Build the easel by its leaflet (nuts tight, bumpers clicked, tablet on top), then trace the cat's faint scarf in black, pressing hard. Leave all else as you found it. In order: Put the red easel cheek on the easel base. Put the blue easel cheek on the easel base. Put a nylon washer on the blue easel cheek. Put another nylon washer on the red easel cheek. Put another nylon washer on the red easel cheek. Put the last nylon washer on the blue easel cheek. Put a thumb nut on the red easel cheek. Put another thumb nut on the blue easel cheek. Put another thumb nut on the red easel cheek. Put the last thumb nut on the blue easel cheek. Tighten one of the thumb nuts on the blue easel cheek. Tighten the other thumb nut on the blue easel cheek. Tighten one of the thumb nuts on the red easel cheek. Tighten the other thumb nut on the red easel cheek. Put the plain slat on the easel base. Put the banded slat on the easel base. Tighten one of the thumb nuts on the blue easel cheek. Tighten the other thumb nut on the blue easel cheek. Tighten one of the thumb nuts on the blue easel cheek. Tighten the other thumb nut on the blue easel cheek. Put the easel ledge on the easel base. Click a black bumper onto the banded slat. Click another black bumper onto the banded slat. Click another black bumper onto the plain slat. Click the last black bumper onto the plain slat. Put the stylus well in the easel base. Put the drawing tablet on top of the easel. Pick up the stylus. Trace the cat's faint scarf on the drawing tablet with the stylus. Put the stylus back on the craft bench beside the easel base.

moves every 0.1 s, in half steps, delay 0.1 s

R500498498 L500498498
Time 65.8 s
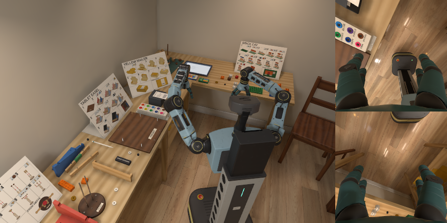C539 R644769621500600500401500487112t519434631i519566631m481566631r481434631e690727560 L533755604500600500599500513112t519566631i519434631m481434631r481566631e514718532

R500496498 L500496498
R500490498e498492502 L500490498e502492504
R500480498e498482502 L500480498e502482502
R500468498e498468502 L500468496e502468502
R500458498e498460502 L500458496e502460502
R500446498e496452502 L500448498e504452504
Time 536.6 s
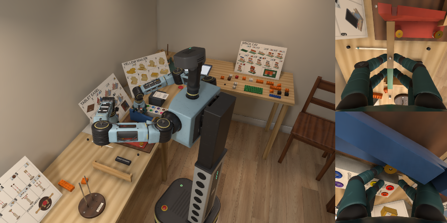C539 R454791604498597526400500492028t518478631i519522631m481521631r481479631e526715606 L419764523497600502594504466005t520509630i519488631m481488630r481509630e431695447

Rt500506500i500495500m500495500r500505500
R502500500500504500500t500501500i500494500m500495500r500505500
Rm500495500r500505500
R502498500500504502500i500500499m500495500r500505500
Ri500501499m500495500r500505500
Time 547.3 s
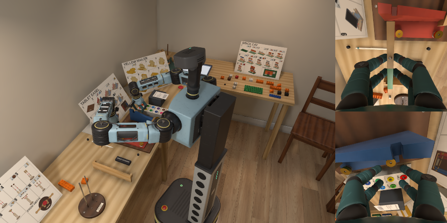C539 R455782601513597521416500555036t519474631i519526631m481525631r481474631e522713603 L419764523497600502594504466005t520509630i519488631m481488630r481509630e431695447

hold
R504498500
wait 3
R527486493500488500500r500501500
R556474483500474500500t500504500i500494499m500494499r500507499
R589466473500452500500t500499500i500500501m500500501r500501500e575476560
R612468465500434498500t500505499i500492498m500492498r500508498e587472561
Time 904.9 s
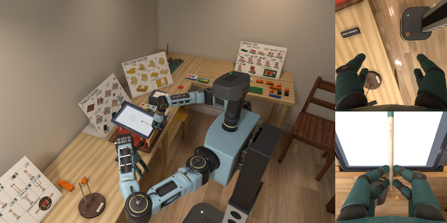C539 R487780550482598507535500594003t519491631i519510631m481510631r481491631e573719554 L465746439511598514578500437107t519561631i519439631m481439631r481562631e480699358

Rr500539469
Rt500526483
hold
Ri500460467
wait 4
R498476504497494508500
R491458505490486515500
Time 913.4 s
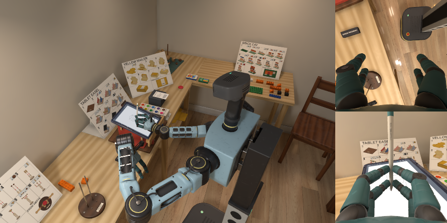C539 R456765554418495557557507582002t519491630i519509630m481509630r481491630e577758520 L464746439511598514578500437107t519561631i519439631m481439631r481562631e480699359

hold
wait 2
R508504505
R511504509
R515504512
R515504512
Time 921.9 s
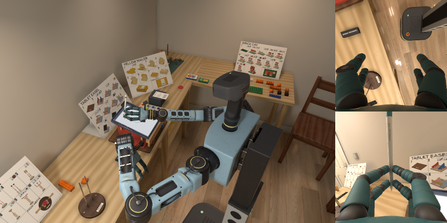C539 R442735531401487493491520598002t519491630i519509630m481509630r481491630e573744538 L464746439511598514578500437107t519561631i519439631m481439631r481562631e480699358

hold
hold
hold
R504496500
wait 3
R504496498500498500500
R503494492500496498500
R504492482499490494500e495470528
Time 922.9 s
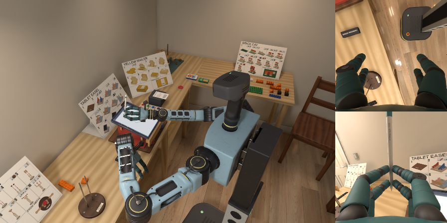C539 R442734530401487493490520598002t519491630i519509630m481509630r481491630e573744538 L464746439511598514578500437107t519561631i519439631m481439631r481562631e480699358

R505492472497482488500e494446546
R508494459494470479500
R515500445493458469500e495450536
R526508438492452459500e496476516
R536520439495452449500e498494502
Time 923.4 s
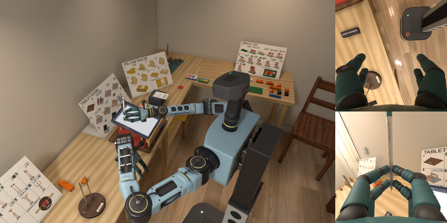C539 R444734520404501471472526592002t519491630i519509630m481509630r481491630e572734547 L464746439511598514578500437107t519561631i519439631m481439631r481562631e480699358

R545528452499458448500e498496502
R545528466500466456500e500494504
R534522481501478472500
hold
hold
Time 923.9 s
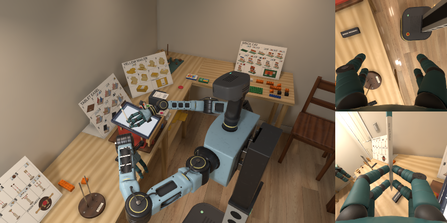C539 R451740513417526451461536585002t519491630i519509630m481509630r481491630e573733547 L465746439511598514578500437107t519561631i519439631m481439631r481562631e480699358

hold
R504498498
hold
R504498500500500498500
R510504501505498494500
R526518501512494483500
R552536507521494466500
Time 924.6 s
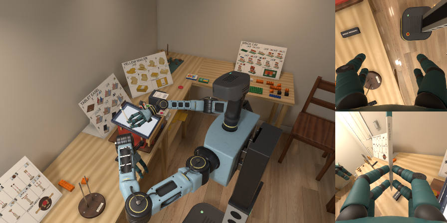C539 R452740513418528450461536585002t519491630i519509630m481509630r481491630e573732548 L464746439511598514578500437107t519561631i519439631m481439631r481562631e480699358

R574552521531500449500
R596558544539512431500
R614560571544532416500
R629552601544552402500
R641538624538570397500e504420524
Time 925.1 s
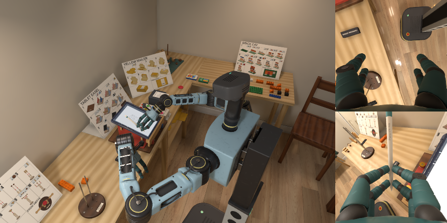C539 R469753521437571468482528594002t519491630i519508630m481509630r481491630e579718557 L465746439511598514578500437107t519561631i519439631m481439631r481562631e480699358

R647516637528580398500e502424518
R649496637515582407500e507436515
R639480624506576420500e511454511
R613476597500562442500e513466509
R575480560498540464500
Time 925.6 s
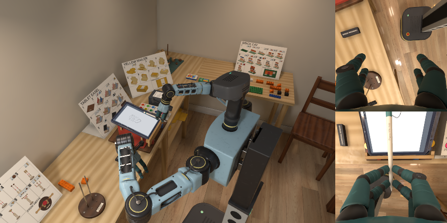C539 R497756546484599500542507591002t519491630i519508630m481509630r481491630e582708560 L464746439511598514578500437107t519561631i519439631m481439631r481562631e480699358

R537488528
R513494507499506492500
hold
Rt500525485i500461468m500462470r500539468
hold
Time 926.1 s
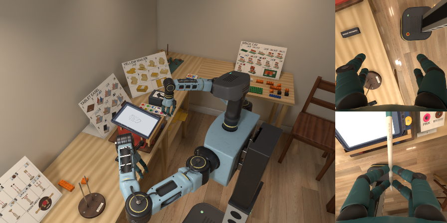C539 R507753554500600500558500582002t519491630i519508630m481509630r481491630e583705561 L465746439511598514578500437107t519561631i519439631m481439631r481562631e480699358

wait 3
R502500500
hold
hold
R502500498 L502474498
L500448496
L500420496
L500414496
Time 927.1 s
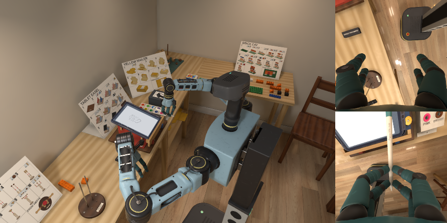C539 R507754554500600500558500582002t519491630i519508630m481509630r481492630e583705561 L464743439511598514578500437107t519561631i519439631m481439631r481562631e480699359

L502434496
hold
hold
L502498500
hold
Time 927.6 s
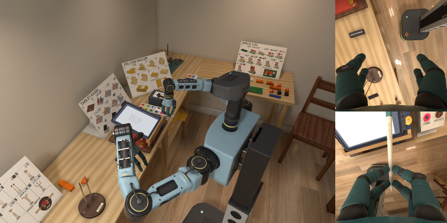C539 R507754554500600500558500582002t519491630i519508630m481509630r481492630e583705561 L464731439511598514578500437107t519561631i519439631m481439631r481562631e479697360

hold
B502502502
B509508508
B520517517
B530527525
B538535532
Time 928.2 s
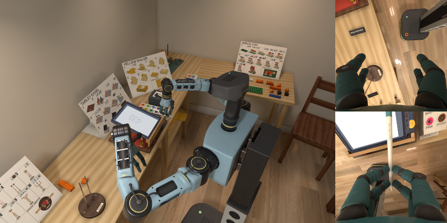C539 R501753552499600499556501583002t519491630i519508630m481509630r481492630e575705561 L461730436510599514579501439107t519561631i519439631m481439631r481562631e476697357

B544540537
B548543541
B548544542
B546543540
B542539536
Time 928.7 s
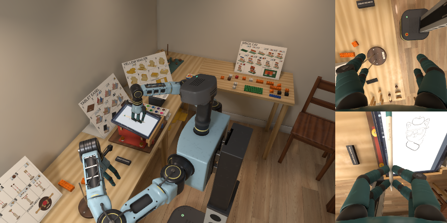C539 R455754535500600500544500590002t519491630i519508630m481509630r481492630e530705554 L431731415509598515586500449107t519561631i519439631m481439631r481562631e458697339

B536533531
B528525524
B518516516
hold
hold
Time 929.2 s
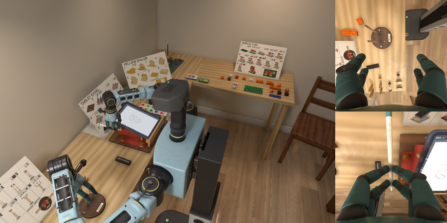C539 R423754517500600500535500594002t519491630i519508630m481509630r481492630e496705545 L411732395507598516591500459107t519561631i519439631m481439631r481562631e446697323

hold
hold
hold
hold
hold
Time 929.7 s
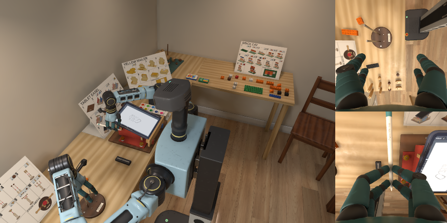C539 R424754518500600500535500594002t519491630i519508630m481509630r481492630e496705544 L412731396507598516591500459107t519561631i519439631m481439631r481562631e446697323

hold
R502502502
R487524509
R466552515
R448582523
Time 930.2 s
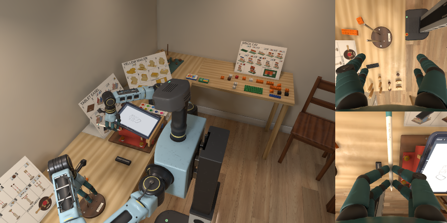C539 R422756518500600500535500594002t519491630i519508630m481509630r481492630e494706543 L412731396507598516591500459107t519561631i519439631m481439631r481562631e446697323

R435604530
R433614532
R439616530
R456606522
R473590513
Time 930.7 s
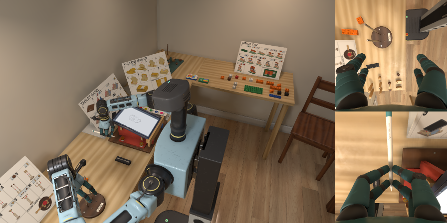C539 R409778524501600499535501594002t519491630i519508630m481509630r481492630e483715532 L412731396507598516591500459107t519561631i519439631m481439631r481562631e446697323

R487558507
R498530504
hold
R504502502502502502500
hold
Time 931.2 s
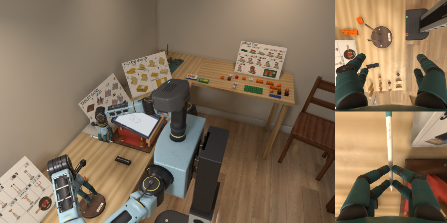C539 R406787526501600500535500594002t519491630i519508630m481509630r481492630e482718529 L412731396507598516591500459107t519561631i519439631m481439631r481562631e446697323

R502498500
hold
hold
hold
R502528500
R502558500e488518477
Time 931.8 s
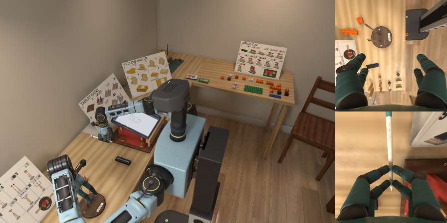C539 R406788526500600500536500593002t519491630i519508630m481509630r481492630e482718529 L412731396507598516591500459107t519561631i519439631m481439631r481562631e446697323

R504572500
R502562500
R504538500
R504518500
R504504500
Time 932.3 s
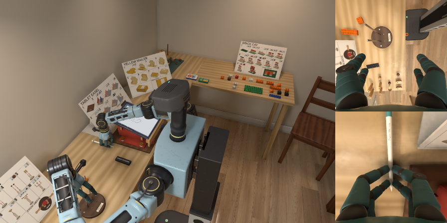C539 R406800526500600500536500593002t519491630i519508630m481509630r481492630e480722525 L412731396507598516591500459107t519561631i519439631m481439631r481562631e446697323

hold
Rt500526484i500462469r500539467
hold
Rt500514494i500478488m500478488r500523487
Rt500499500i500499500m500499500r500500501
Rt500498500i500502500m500502500r500498500
Rt500496500i500504500m500504500r500496500
Rt500494500i500506500m500506500r500494499
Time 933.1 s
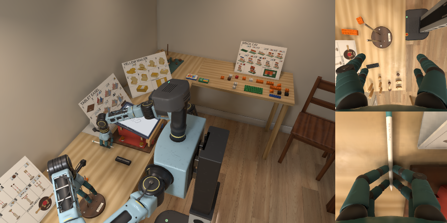C539 R406800526500600500536500593007t519488631i519511631m481512631r481489631e480723525 L412731396507598516591500459107t519561631i519439631m481439631r481562631e446697323

Rt500494500i500507500m500507500r500493499
Rt500496500i500505500m500504500r500495500
hold
hold
hold
R502496500
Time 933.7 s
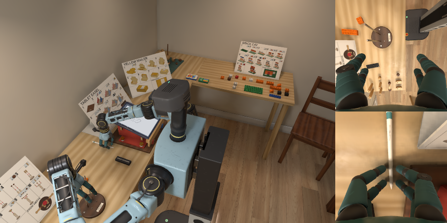C539 R406800526500600500536500593020t519482631i519518631m481518630r481482631e480723525 L412731396507598516591500459107t519561631i519439631m481439631r481562631e446697323

R502490500
R502478500
R504462500
R504442500
R504420500
R504424500
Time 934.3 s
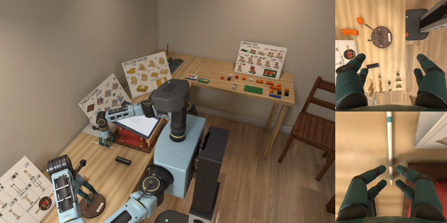C539 R406793526500600500536500593020t519482631i519518631m481518630r481482631e481719529 L412731396507598516591500459107t519561631i519439631m481439631r481562631e446697323

R504448500
hold
R502494500
hold
hold
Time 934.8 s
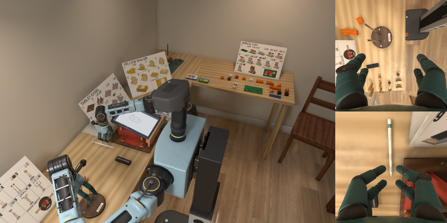C539 R406785526500600500536500593020t519482631i519518631m481518630r481482631e482717530 L412731396507598516591500459107t519561631i519439631m481439631r481562631e446697323

R502472500t500493500i500507500m500507500r500493500
R504442498t500488500i500513500m500513500r500487500
R510408497e512458523
R521390494m500508500
R533378491i500503500r500497500
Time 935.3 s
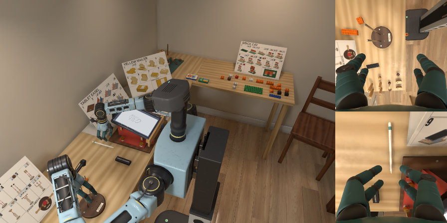C539 R407775525499600500536500593042t519471631i519529631m481529631r481471631e484711534 L412731396507598516591500459107t519561631i519439631m481439631r481562631e446697323

R546374486
R552380483
R556390481
R552408483
R544426484e519470516
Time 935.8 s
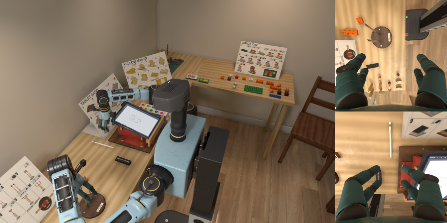C539 R415752523499600501536500593044t519470631i519530631m481531631r481470631e490704540 L412731396507598516591500459107t519561631i519439631m481439631r481562631e446697323

R529452491
hold
hold
hold
hold
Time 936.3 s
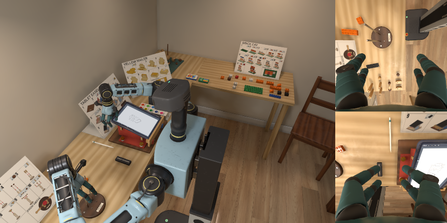C539 R420742521500600500536500593044t519470631i519530631m481531631r481470631e493700543 L412731396507598516591500459107t519561631i519439631m481439631r481562631e446697323

hold
hold
hold
hold
hold
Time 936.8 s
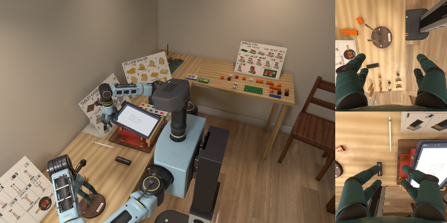C539 R420742521500600500536500593044t519470631i519530631m481531631r481470631e493700543 L412731396507598516591500459107t519561631i519439631m481439631r481562631e446697323

hold
hold
hold
hold
hold
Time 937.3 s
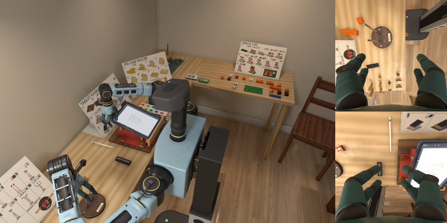C539 R420743521500600500536500593044t519470631i519530631m481531631r481470631e493700543 L412731396507598516591500459107t519561631i519439631m481439631r481562631e446697323

done
